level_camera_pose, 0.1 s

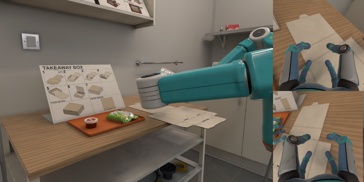R 295 199 1058, -74 64 20, 67 72 19, 60, tips 0 -37 123, 37 0 123, 0 37 123, -37 0 123. L 123 204 948, -3 65 75, 55 -62 56, 61, tips 0 37 123, 36 0 123, 0 -37 124, -36 0 123. Base. Camera 275, 0 16 99, 100 0 0
R574550515426564520567572519060t500500500i500500500m500500500r500500500 L531551487497565575555438556061t500500500i500500500m500500500r500500500 B500500500

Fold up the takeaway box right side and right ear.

R586551507423564504563576516060t500500499r499500500 L536552485517568571574444537060t500499500i501500500r499500500
